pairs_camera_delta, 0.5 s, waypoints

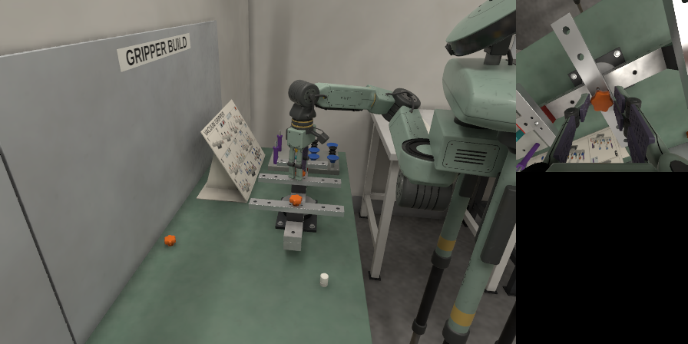R 133 -4 1061, 1 89 45, -60 37 -71, 40. Base. Camera 644, -1 -89 -45

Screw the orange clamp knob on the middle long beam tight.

position x=+0 y=+1 z=+0 rotation rx=-0.4 ry=-27.3 rz=-13.8 grip=-15 | base forward=+0 left=+0 turn_left=+0.0
